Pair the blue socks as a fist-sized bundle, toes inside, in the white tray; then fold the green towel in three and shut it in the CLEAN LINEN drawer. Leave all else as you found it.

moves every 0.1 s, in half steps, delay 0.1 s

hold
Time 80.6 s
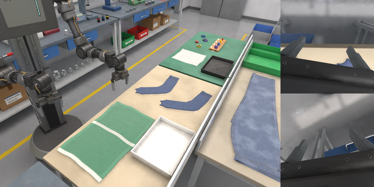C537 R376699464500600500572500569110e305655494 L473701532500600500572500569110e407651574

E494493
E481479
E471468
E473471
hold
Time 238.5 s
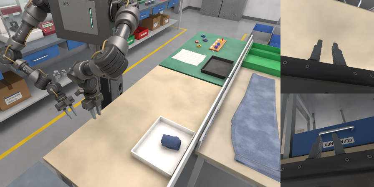C537 R403720473553577464556500583028e313632512 L448686442513599492556500583027e477585413

done
